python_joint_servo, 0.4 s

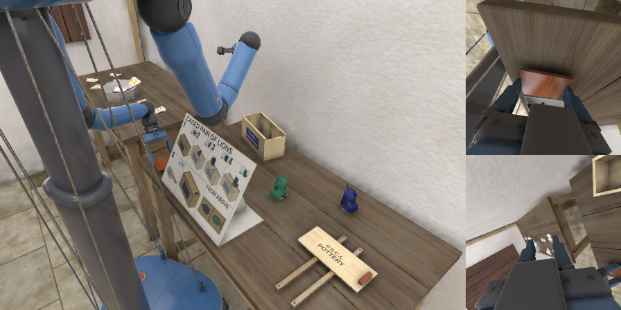R joints 2 20 103 35 -84 55, 650 -112 367, 55 54 -63, -49 -40 -77, 36. L joints -5 -3 80 26 -92 59, 338 96 28, -27 -42 -87, 84 -55 0, 85. Torso joints 831. Base. Camera -512 -655 803, 74 36 -57, 42 -91 -2
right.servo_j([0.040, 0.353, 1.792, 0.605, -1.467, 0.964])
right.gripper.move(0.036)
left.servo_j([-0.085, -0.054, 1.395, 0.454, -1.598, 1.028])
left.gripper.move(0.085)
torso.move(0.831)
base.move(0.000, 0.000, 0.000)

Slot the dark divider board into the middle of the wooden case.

right.servo_j([0.053, 0.341, 1.713, 0.758, -1.471, 0.673])
left.servo_j([-0.001, -0.129, 1.602, 0.552, -1.565, 1.057])
left.gripper.move(0.075)
